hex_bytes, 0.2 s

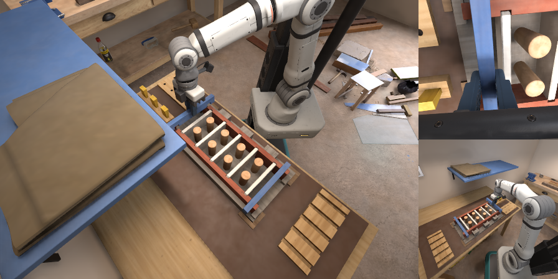R -69 564 442, 2 100 -9, 68 -8 -72, 17. Base. Camera 683, -1 87 49, 100 1 0

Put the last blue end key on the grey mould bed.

7FE7FE83A7EB7FF80AFFF800800800
